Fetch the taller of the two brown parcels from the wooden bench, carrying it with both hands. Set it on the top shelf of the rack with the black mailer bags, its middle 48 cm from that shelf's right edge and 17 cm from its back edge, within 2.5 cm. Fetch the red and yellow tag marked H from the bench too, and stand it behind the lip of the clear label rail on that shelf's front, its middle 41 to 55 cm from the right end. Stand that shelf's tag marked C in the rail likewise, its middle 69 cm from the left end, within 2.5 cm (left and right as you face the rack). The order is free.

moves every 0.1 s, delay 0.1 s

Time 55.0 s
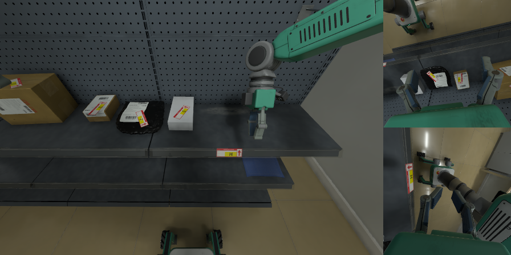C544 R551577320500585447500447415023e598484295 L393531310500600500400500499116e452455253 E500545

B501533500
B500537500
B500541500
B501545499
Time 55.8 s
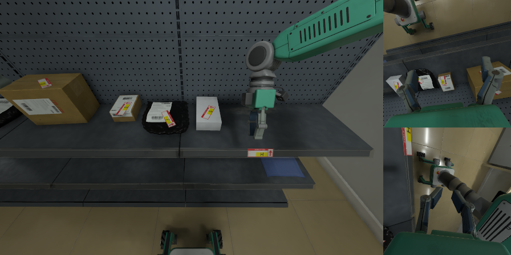C544 R551577320500585447500447415023e597484295 L393531310500600500400500500116e451454253 E500545

B501561499
B500563500
B500566500
B501569499
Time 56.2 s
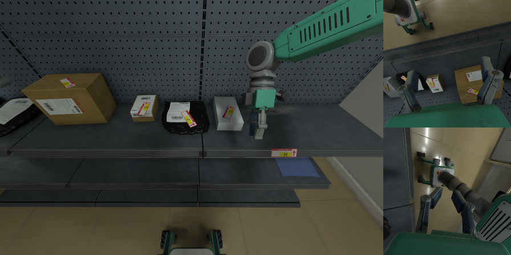C544 R551577320500585447500447415023e597484295 L393531310500600500400500500116e451455253 E500545

B501571499
B501573499
B501575499
B501576499
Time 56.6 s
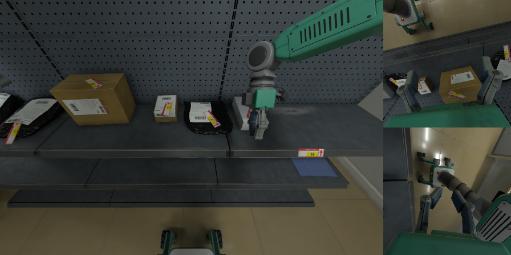C544 R551577320500585447500447415023e597484295 L393531310500600500400500500116e452455253 E500545

B500577500
R499498499 B500577500
B501578499
B501578499
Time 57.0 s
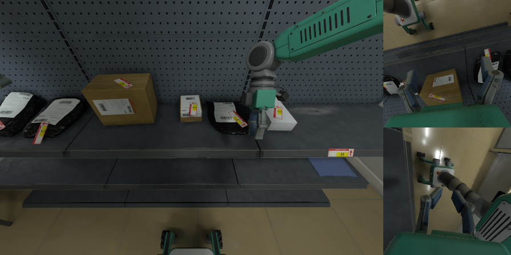C544 R552577320500585447500447415023e602484295 L394531310500600500400500500116e456455253 E500545

B501579499
B501579499
B501579499
B500578499
